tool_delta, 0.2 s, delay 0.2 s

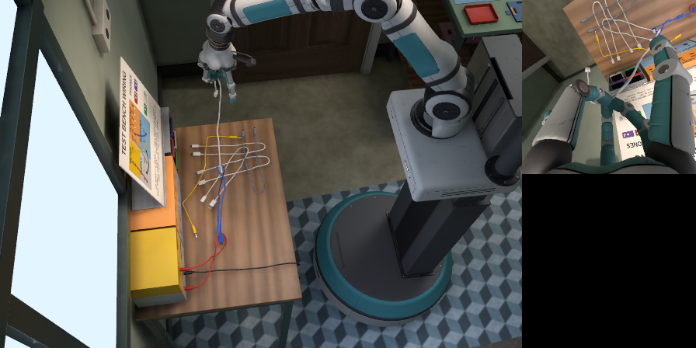R -142 1187 1015, -15 99 3, -94 -13 -30, 0, tips 0 -7 134, 89 -29 145, 5 4 134, -6 3 134, -100 -32 140. Base. Camera 2360, 0 87 50, 100 0 0

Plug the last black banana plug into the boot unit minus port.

R500500500500500500501t500514487i500500500m491489488r511490489l499500500 B500500500
